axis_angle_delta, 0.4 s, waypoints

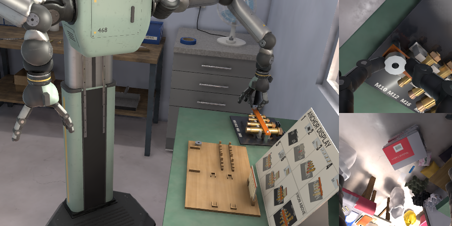R 381 -358 248, 0 0 -100, 0 100 0, 126, tips 0 -75 145, 23 74 147, 0 74 147, -23 74 147. L 284 663 78, 0 0 -100, 100 8 0, 20, tips 0 20 144, 23 -77 145, 0 -18 146, -23 -78 145. Camera 1330 -633 788, -72 54 -44, 57 82 8

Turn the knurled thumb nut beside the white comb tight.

right position: 0.0 0.0 0.0; rotation: 0.65 0.01 0.76 0.1
left position: 0.0 0.0 0.0; rotation: 0.01 0.03 1.00 1.5; gripper: 1.3; thumb: 0.0 -0.1 0.0; index: 0.0 -0.1 -0.1; middle: 0.0 0.1 0.0; ring: 0.0 0.0 0.0
